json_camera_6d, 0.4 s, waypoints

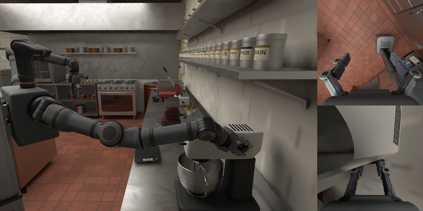R 337 171 769, 79 40 47, 54 -81 -22, 31. L -593 -68 1410, 0 97 25, 70 18 -69, 106. Camera 1546, 0 -97 -25
{"right": {"position": [0.337, 0.171, 0.769], "rotation": [-0.296, -0.425, 0.855, 0.543, -0.812, -0.216], "gripper": 0.031}, "left": {"position": [-0.593, -0.068, 1.410], "rotation": [0.712, -0.172, 0.680, 0.702, 0.176, -0.690], "gripper": 0.106}}

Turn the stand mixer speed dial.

{"right": {"position": [0.337, 0.173, 0.768], "rotation": [-0.414, -0.382, 0.826, 0.363, -0.902, -0.235], "gripper": 0.000}, "left": {"position": [-0.593, -0.068, 1.410], "rotation": [0.712, -0.172, 0.680, 0.702, 0.176, -0.690], "gripper": 0.106}}
